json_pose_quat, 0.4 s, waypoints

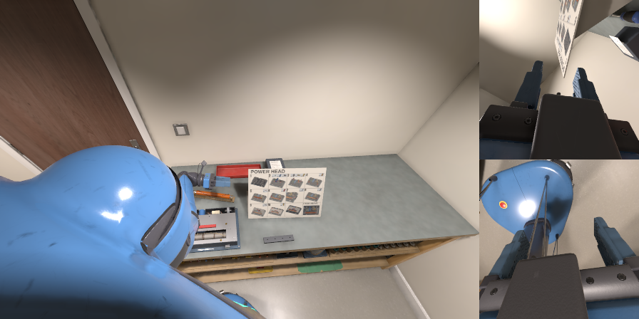R 141 -221 828, 0 0 -100, -9 -100 0, 94. L 479 457 1051, 65 -74 -15, 60 62 -50, 45. Base. Head 40 45. Camera 93 51 1774, 54 46 -71, 64 -77 0
{"right": {"position": [0.141, -0.221, 0.828], "rotation": [0.001, -0.999, 0.043, -0.001], "gripper": 0.094}, "left": {"position": [0.479, 0.457, 1.051], "rotation": [0.503, 0.121, 0.747, -0.417], "gripper": 0.045}, "base": [0.000, 0.000, 0.000], "head": [0.699, 0.786]}

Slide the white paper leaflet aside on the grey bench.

{"right": {"position": [0.140, -0.221, 0.828], "rotation": [0.000, -0.999, 0.043, 0.000]}, "left": {"position": [0.479, 0.458, 1.051], "rotation": [0.503, 0.120, 0.747, -0.417]}, "base": [-0.002, -0.005, -0.104], "head": [0.697, 0.786]}
